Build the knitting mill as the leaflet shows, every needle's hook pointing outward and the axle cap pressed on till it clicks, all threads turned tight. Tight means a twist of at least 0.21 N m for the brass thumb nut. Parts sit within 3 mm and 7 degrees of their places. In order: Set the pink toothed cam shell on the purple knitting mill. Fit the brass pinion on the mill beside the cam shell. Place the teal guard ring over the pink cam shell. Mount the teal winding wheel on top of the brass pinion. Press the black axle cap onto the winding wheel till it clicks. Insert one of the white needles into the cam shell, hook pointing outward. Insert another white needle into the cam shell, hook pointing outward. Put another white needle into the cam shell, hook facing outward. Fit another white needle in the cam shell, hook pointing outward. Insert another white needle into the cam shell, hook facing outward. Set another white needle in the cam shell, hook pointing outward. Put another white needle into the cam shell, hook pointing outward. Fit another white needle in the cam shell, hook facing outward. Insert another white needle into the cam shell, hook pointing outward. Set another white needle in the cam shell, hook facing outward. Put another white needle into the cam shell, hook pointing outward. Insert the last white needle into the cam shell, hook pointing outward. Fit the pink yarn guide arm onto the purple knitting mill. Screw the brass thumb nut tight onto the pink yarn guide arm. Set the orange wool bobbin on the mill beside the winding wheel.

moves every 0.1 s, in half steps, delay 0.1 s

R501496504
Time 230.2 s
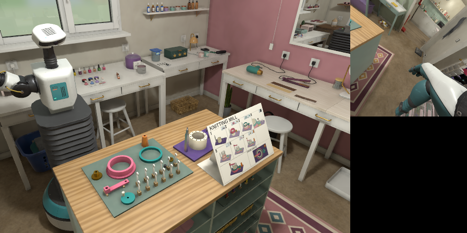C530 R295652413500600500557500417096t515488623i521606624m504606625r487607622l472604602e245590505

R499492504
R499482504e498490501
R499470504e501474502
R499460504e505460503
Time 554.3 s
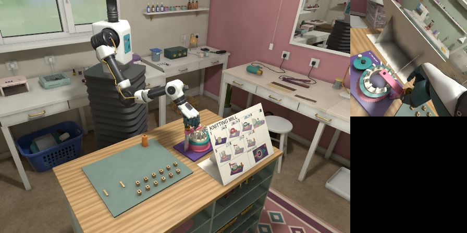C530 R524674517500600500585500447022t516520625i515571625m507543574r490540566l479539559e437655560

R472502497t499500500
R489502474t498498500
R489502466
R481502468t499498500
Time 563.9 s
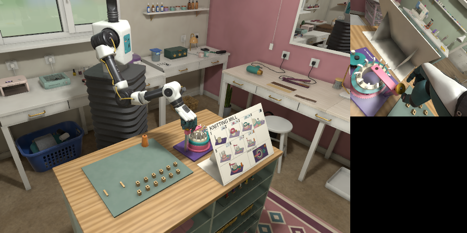C530 R521674510499600501585501447020t512521624i515568625m506543574r490540566l479539559e434654554

R518502523t505503500
R527502516t507505500
R511502520t507506500
R473502528t505508499
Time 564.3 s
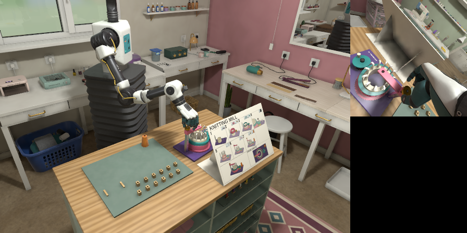C530 R523674515499600501585501447025t513517625i516571625m506543574r490540566l479539559e437654559

R456502521t501504500
R473500494t498500500
R487502475
R489504466t498498500i499498500
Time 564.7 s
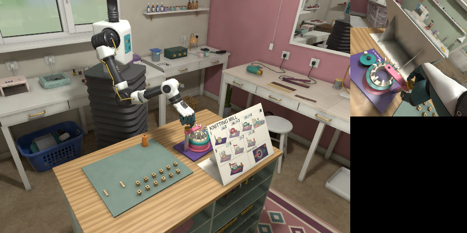C530 R518674519500600501585500447020t516524624i516574626m506543574r490540566l479539559e431657559

R481504468t499499500i498496500
R475504477i498494499
R494502477i499492499
R533502466i501491499
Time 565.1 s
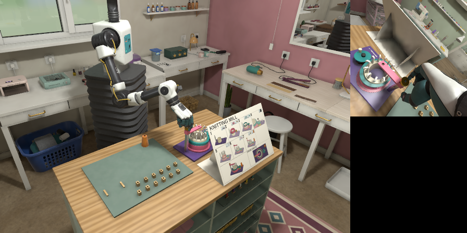C530 R515674514500600500585500447022t515523624i514576626m506543574r490540566l479539559e427657555

R550502473i501497500
R534504499i501501500
R515502518i500502500
R513500525i500502500
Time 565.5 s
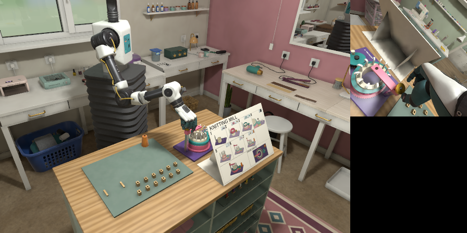C530 R521674511499600501585501447021t511521624i515570625m507543574r490540566l479539559e434654555

R519502525t506503500
R527502518
R511504520t507506500
R472504528t505508499
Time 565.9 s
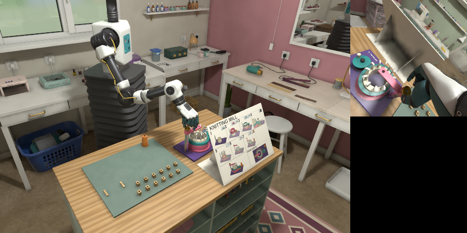C530 R524674516500600501585501447024t515518625i515571625m507543574r490540566l479539559e437654560

R454504521t501504500
R471500495t498500500
R489500474t497498500
R491502465
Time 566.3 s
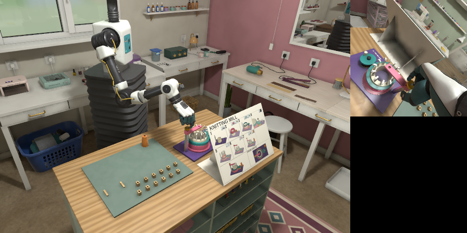C530 R518674520500600501585500447019t517524624i516573626m507543574r490540566l479539559e431658561

R482502466i498495499
R473504475
R492502477i499492499
R533502466
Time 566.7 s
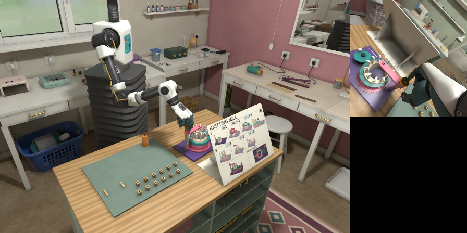C530 R515674514500600500585500447022t515522624i514576626m506543574r490540566l479539559e427657555

R550502473i501497500
R534504499i501501500
R515502518
R513500525i500502500
